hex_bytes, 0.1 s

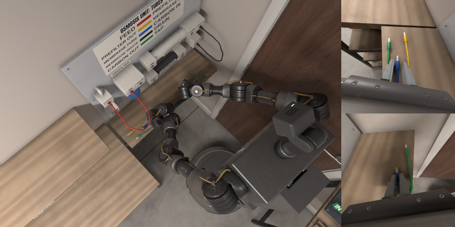R 161 1445 678, 33 73 60, 87 0 -49, 9. L -148 1445 383, -62 72 -32, -46 0 89, 22. Base. Camera 2321, 1 95 31, 100 -1 0

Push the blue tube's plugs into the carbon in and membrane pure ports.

800800800800800800FF67FB8017FB7F57FF800FFE800800800
